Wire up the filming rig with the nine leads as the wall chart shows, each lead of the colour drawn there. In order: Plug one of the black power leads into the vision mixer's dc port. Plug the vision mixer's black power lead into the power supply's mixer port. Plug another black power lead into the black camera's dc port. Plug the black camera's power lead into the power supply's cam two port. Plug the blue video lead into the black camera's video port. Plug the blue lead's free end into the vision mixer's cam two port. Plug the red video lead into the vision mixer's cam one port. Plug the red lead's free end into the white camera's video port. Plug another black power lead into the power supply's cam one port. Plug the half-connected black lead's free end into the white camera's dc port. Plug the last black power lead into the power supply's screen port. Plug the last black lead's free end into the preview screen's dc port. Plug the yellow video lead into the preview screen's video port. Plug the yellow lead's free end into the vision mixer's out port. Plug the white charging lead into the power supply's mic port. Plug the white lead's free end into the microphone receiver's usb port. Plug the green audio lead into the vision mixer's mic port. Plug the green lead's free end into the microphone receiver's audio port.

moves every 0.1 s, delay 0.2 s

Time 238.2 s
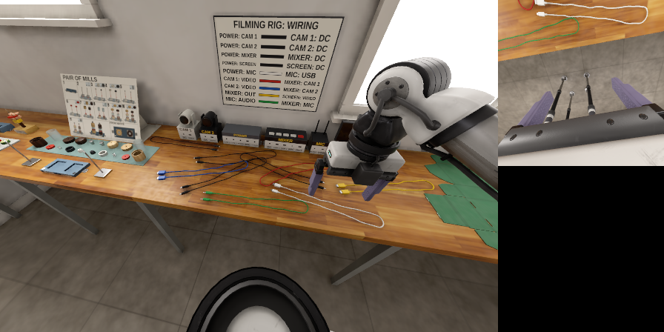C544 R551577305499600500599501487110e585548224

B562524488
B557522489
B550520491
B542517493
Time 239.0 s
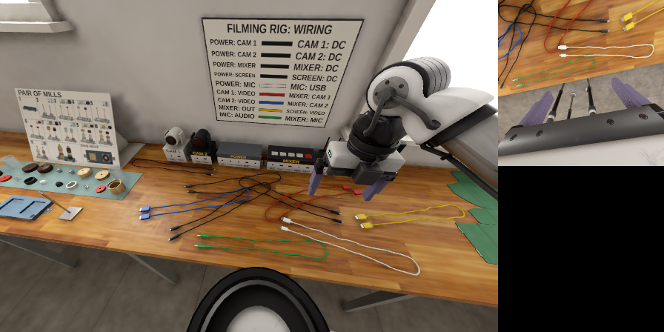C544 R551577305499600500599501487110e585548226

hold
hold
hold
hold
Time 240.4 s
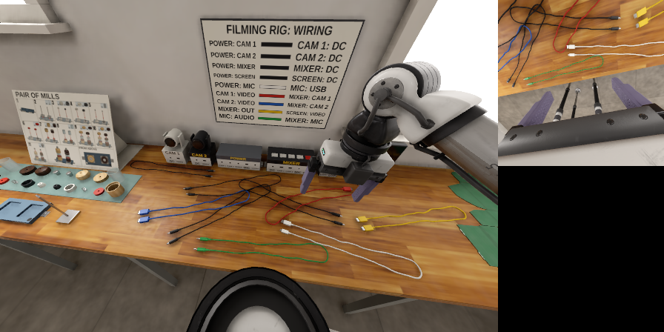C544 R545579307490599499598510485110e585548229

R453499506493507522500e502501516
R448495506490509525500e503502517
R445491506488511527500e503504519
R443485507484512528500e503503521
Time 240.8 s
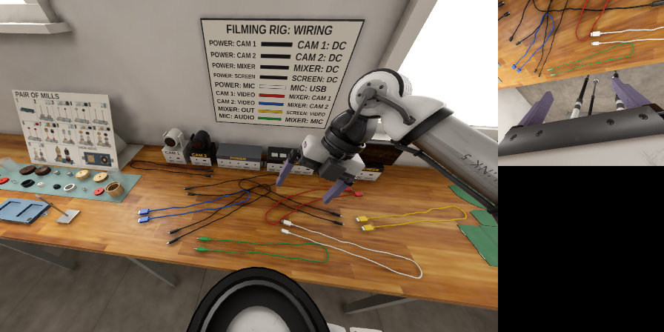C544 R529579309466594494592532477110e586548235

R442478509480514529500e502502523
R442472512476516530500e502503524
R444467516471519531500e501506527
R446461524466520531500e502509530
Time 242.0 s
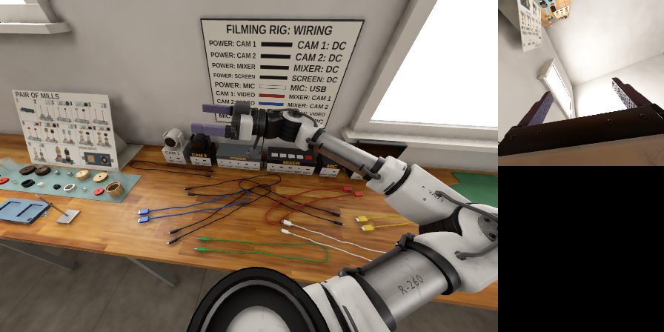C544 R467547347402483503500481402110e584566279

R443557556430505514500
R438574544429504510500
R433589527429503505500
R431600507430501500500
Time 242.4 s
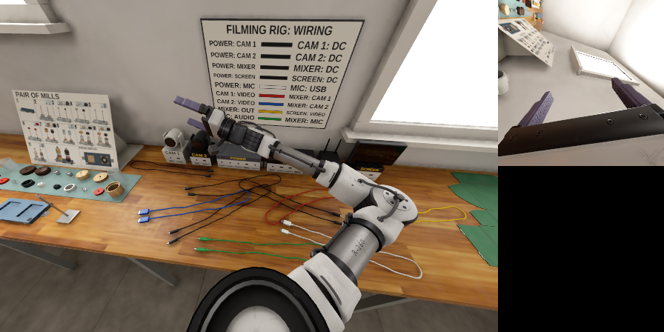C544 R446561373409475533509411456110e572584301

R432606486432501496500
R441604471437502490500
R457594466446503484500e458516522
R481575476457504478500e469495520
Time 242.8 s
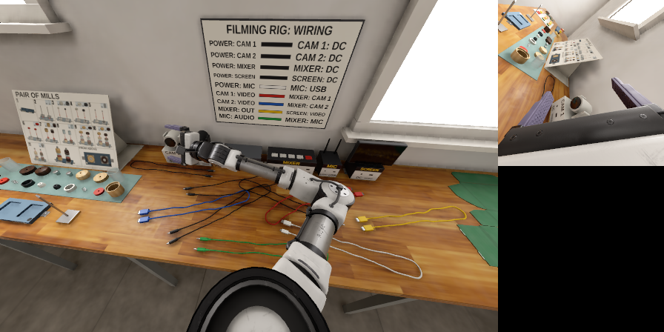C544 R419598378410511542512413548110e554599316

R504553490468504475500e478481518
R522529504477504474500e486467516
R531510510483503474500
R533497510486502476500
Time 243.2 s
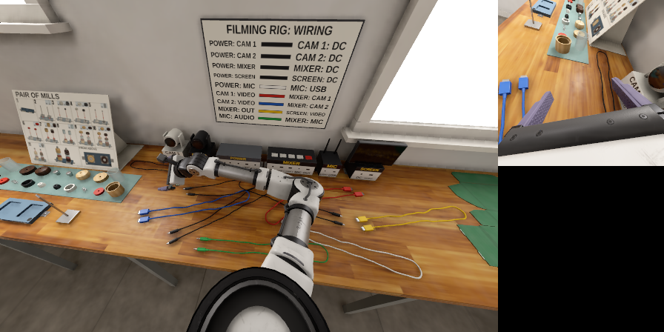C544 R409630368420555525499458591110e540601324

R530490506488500479500e492460509
R526486502490500482500e491466507
R522485499491500485500e490469506
R518486496492500487500
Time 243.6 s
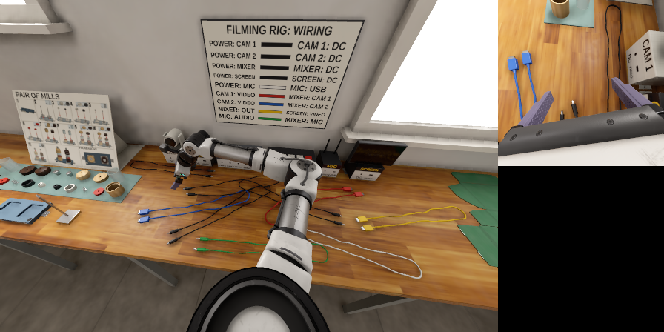C544 R421632372443581511491480598110e537585329

R515487496493499489500
R512488496494499491500
R509490496495499493500
R507493497497500495500
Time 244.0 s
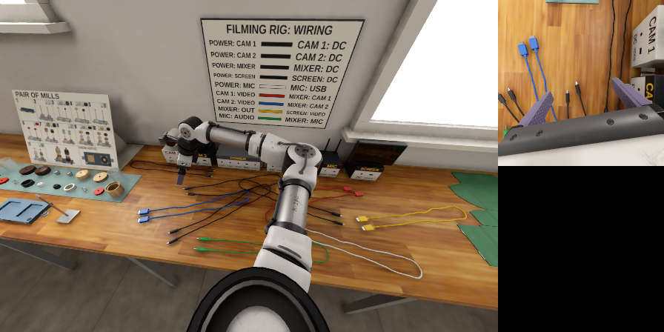C544 R429626370459591501488494599110e534575331

R504495498498500497500
hold
hold
hold
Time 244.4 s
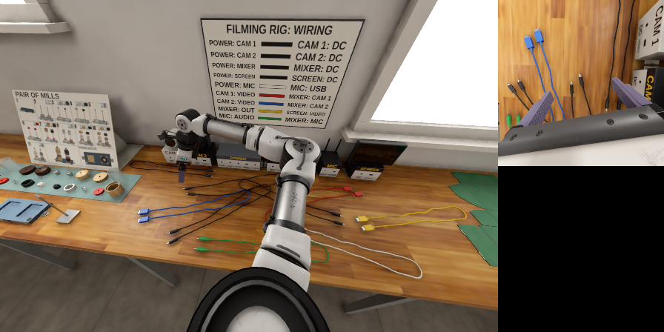C544 R432623369466594496487500599110e532571331

R500513500500500500460e501504500
R500524500500500500460e501508500
R500529500500499500460
R500524500500499500460
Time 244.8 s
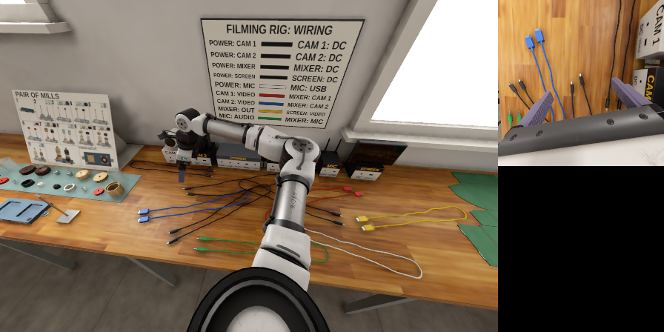C544 R432624369466594496487500599110e532572331

R500513500500500500460
R500505500500500500460
R500500500501500500460
R500500500500500500464
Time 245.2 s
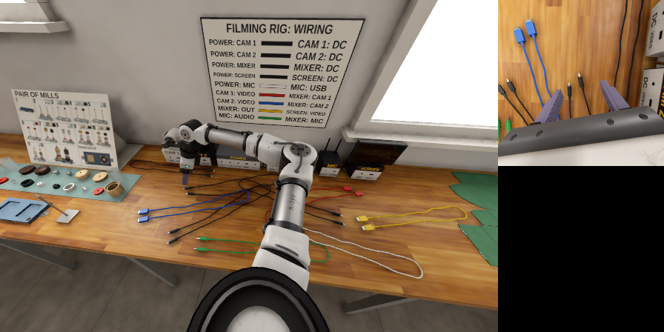C544 R431633369466594495487500599070e532576331

hold
hold
hold
R498511499500499500500
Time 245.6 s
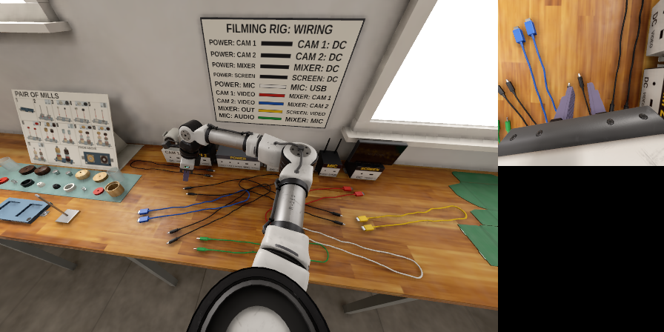C544 R431633369466594495487500599024e532576331

R497522498500498500500
R496531498500497500500e496515501
R496530498500497501500e496512501
R498526498e498512500
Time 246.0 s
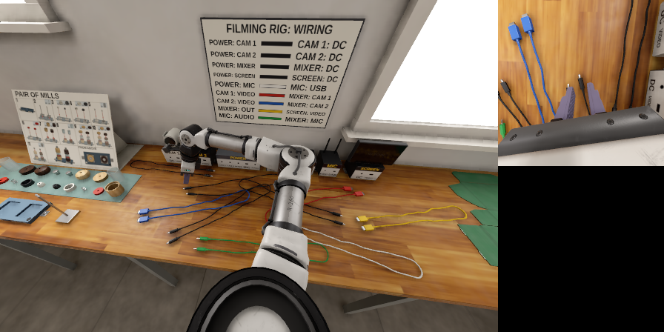C544 R431638368466594495485500599024e531578331

R499522499e498513500
R500517501e498510500
R500515500
R500509500
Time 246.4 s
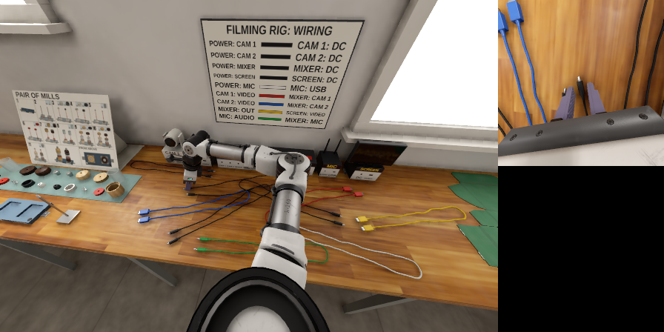C544 R430649368466594494483500598024e530584331

hold
R500504500500500499500
hold
hold
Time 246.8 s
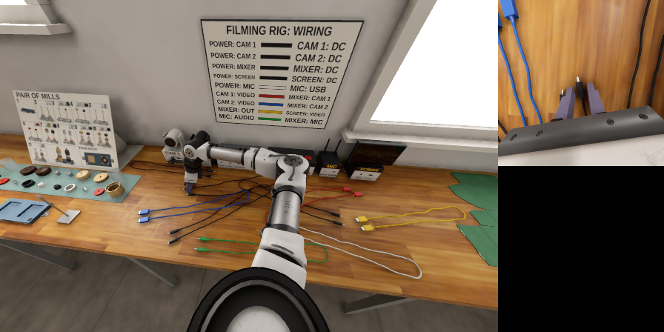C544 R430652368466594494483500599024e530586332

R500504500500500500476
hold
hold
hold
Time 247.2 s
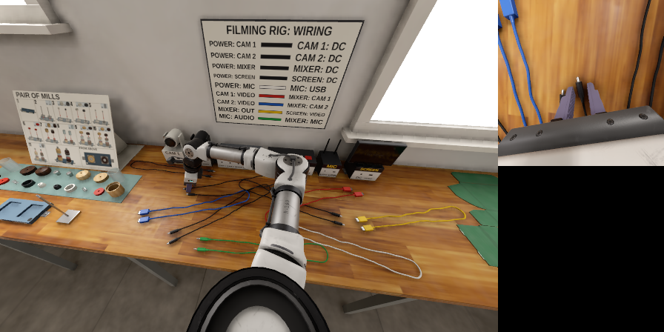C544 R430652368466594494483500598023e529586332

hold
hold
R500498501
R500487501
R500474501
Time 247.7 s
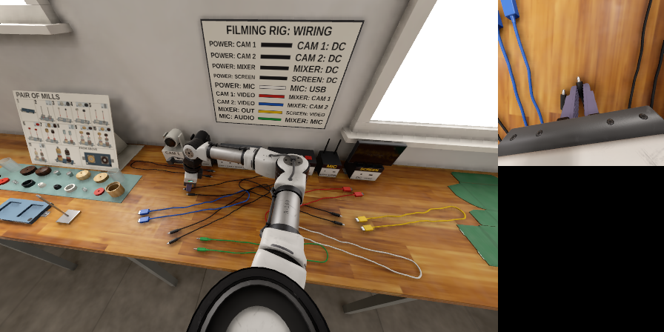C544 R430652368466594494483500598011e530586332

R500466500e501480501
R506466500500503500500
R515468501500509500500
R527475502500516500500
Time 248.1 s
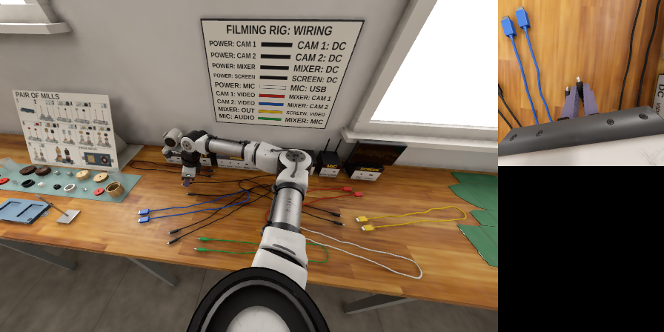C544 R430641368466594494483500599011e530582332

R537486502500522500500e536487484
R544495503500526500500e540489480
R546500504500527500500e539489478
R546501504500527500500e536491477
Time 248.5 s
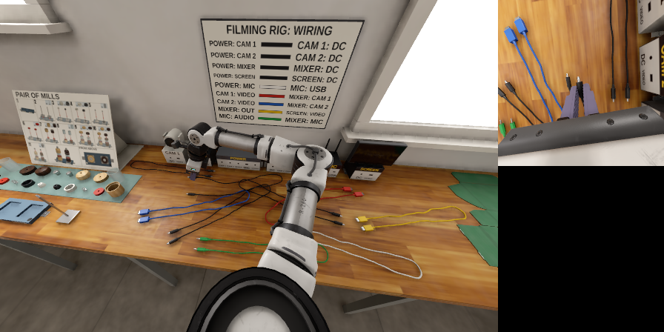C544 R441633369466594503507500600011e540576328

R546500504500527500500e534491476
R547501504500527499500e531492476
R547501504500527499500e530493475
R547500504500527500500e528492474
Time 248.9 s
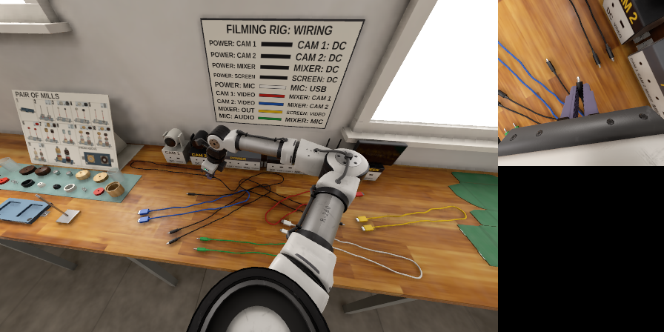C544 R460633370469594515544500590011e555571318

R547500503500527500500e524490475
R547500503500527500500e521491476
R547500503500527500500e520493476
R547501503500527500500e519494476
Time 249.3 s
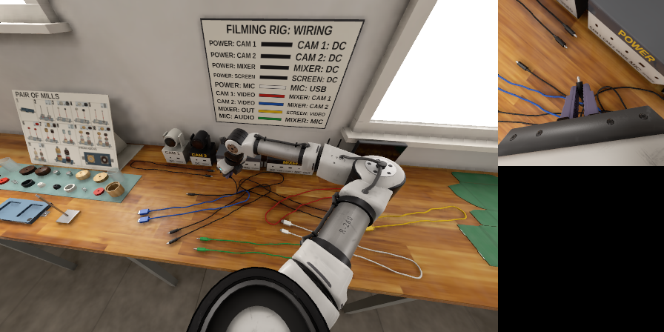C544 R479633372476594525574500568011e566568308

R547501503500527499500e516493478
R547500503501527499500e515494478
R548499502501527499500e513494479
R548500502500527500500e512495480
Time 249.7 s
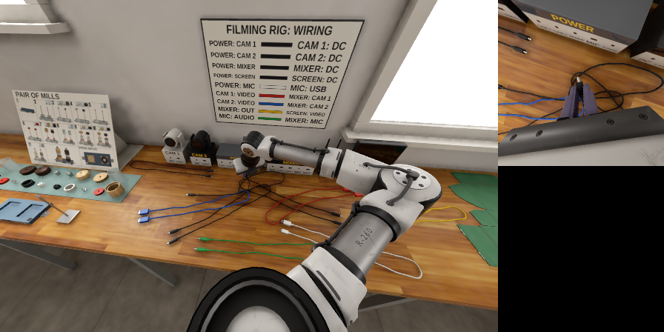C544 R498633373488594532593500536011e574565299

R548500502500527500500e510496482
R542506506500523500500e507500488
R533516512500517500500
R521522516500511499500
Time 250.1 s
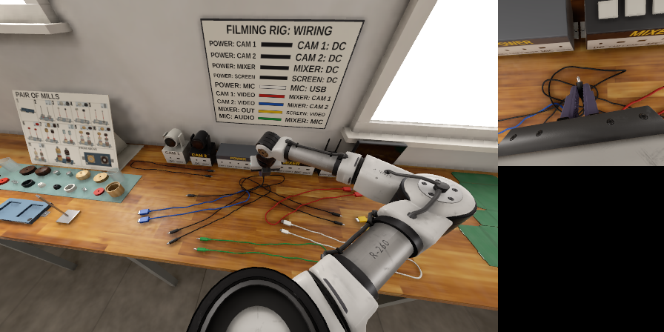C544 R517633374500594535600500499011e579564290

R510523515
R503516511
R501508505
hold
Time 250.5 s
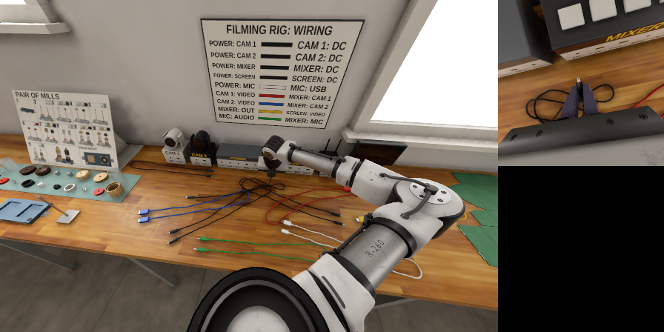C544 R524641379505594534599500486011e579567291

hold
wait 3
R504500507500499501500
R507500514
R507500517500499501500e498502504
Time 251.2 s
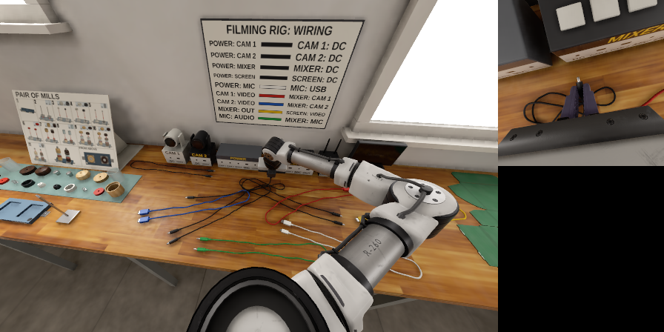C544 R524642380505594534599499486011e578569292

R504500516e495500508
R503500513e496499506
R502500512501500500500
R501500511
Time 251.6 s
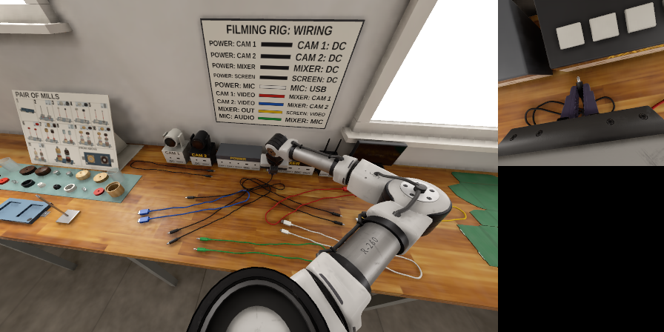C544 R527642385504594534599501487011e577570294

R501499511
R501499511
R500498512
R500498511
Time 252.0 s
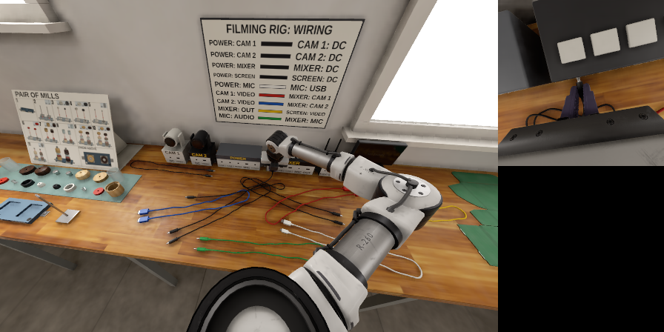C544 R528642389504594534599500487011e576570297

hold
hold
R499498502
R498499499
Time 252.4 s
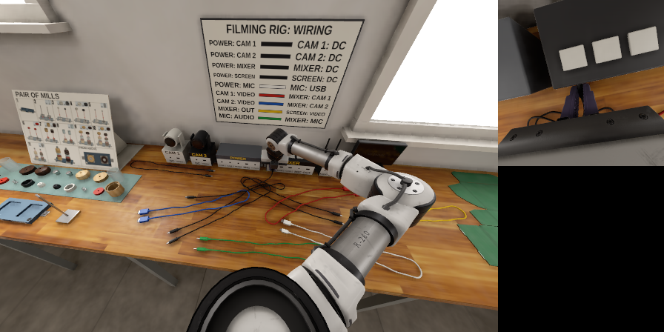C544 R528643391504594533599500487011e575571298

R498498498
R498498498
hold
hold
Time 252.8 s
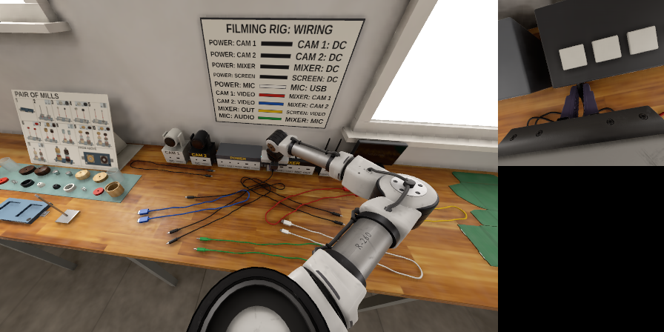C544 R528642391504594535599500487011e575571297

R498498498500499501512
hold
hold
hold
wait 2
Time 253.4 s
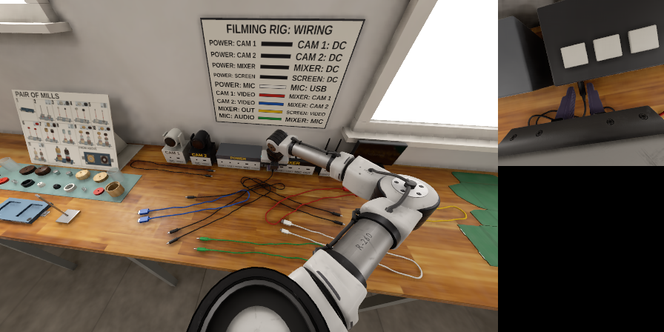C544 R527642390503594535599501488023e576571297

hold
R499490496
R497479493e502486495
R490471491500496499500e501480495
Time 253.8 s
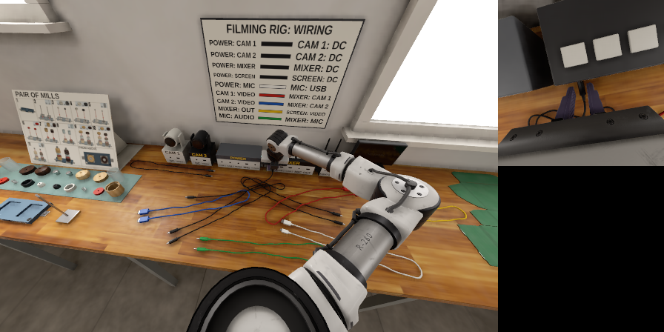C544 R527642390503594535599501488023e576571297

R480473490500490499500e499483498
R464484488499482500500e497493503
R453494486499476500500e495498507
R445500484499472500500e492502512
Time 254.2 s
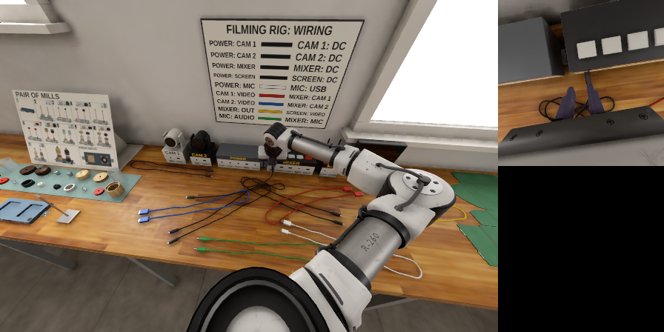C544 R522632387501594535600501496023e576565295

R445500484500471500500e491503513
R445500483499472500500e489505516
R446501483499472500500e487506518
R445501483499472500500e486506519
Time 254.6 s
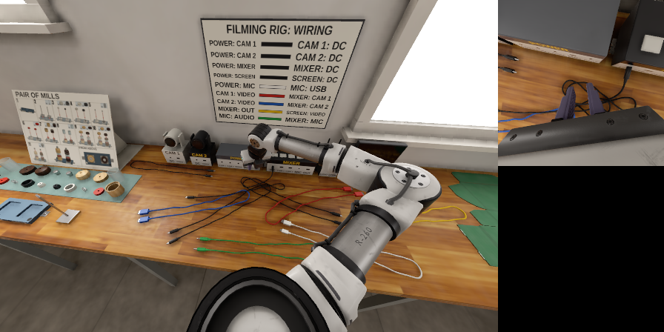C544 R501631381488594533594500534023e573565299

R445501483500472500500e481505522
R445500482500472500500e479506523
R445500482500472500500e478506523
R446500483500472501500e476506523
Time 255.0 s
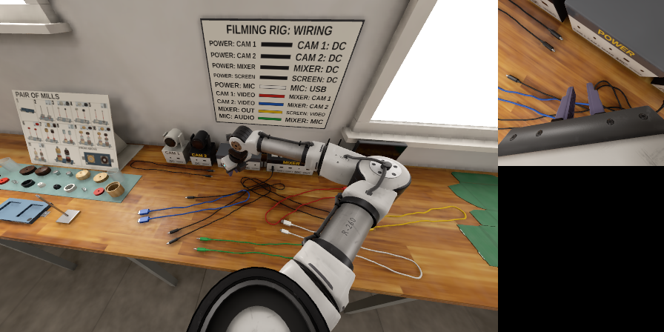C544 R479631374477594526574500567023e567567307

R446500483499472500500e473505524
R447500482499472500500e469508525
R447500482500472500500e465507525
R449500482500473500500e464506523
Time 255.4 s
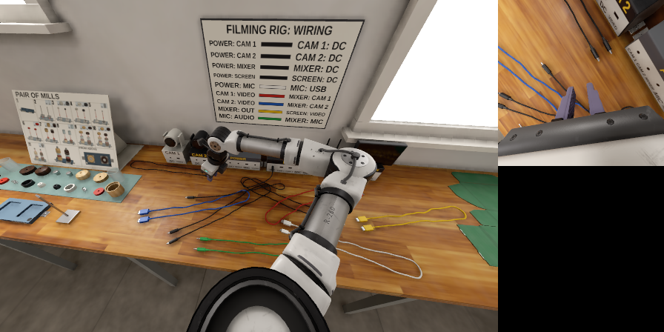C544 R457631367469594515543500590023e557569317

R454501484500476500500e466507520
R469507489500484500500e477509513
R484513495500492501500e487510507
R496512499e496506502
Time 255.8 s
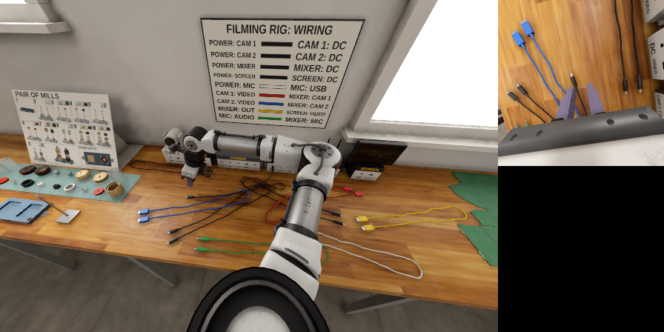C544 R437632360466594503509500600023e543572326

Re500503500
R501501500500500500500
R500499500
hold
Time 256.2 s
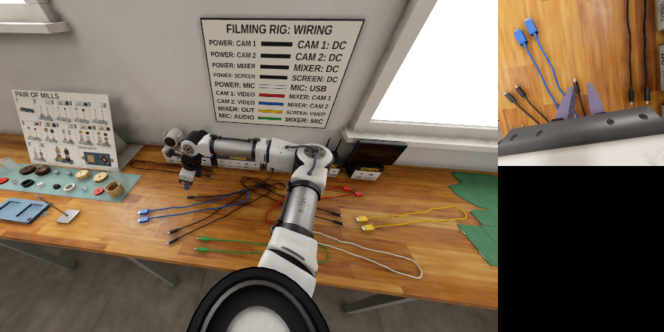C544 R435635359466594502505500600023e540574328

R500505498500499500500
R500515494500498500500
R501523491500497500500
R501527491500497500500
R501525493500497500500e502509499
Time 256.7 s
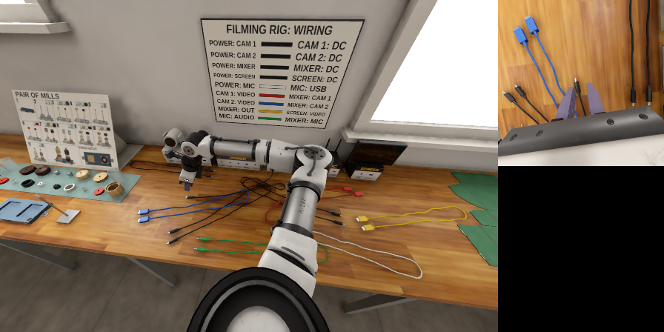C544 R435637358466594501504500600023e540576328

R500522496e499509500
R500518499e499508500
R500516500e499509500
R501511500
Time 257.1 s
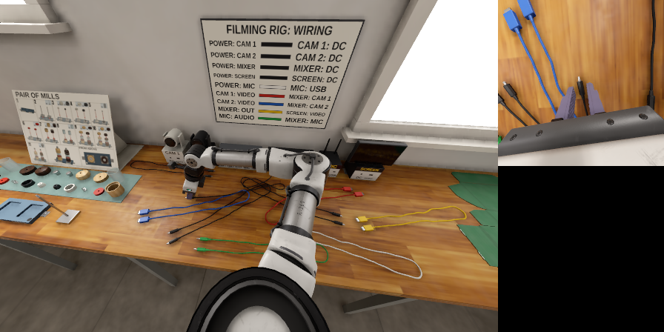C544 R435648355466594500500500600023e540581327

R500505500
hold
hold
R500505500500500499489
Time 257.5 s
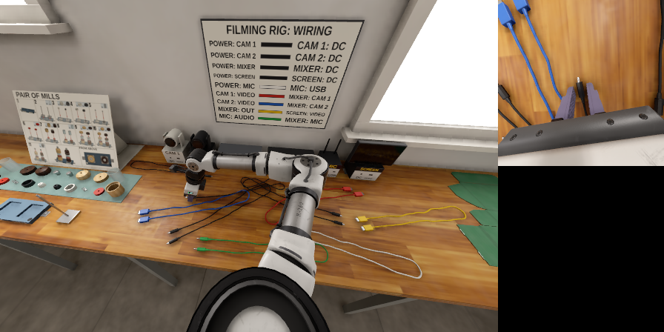C544 R435651356465594500500500600023e540583328

R500504500500500499477
hold
hold
hold
hold
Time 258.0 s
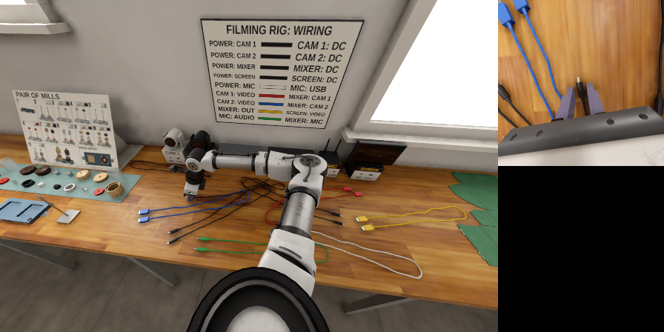C544 R435651355466594500500500600023e540583328

hold
R500502502
R500493502
R500481501
R500470500
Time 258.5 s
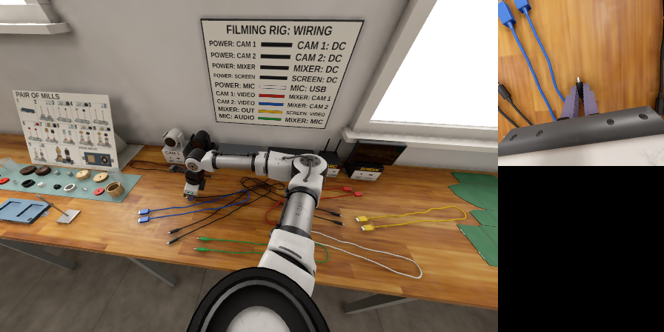C544 R435651355466594500500500600011e540583328

R501466500500502500500e504481499
R507468504500508500500e508478496
R513472508500515501500
R519482511500521500500
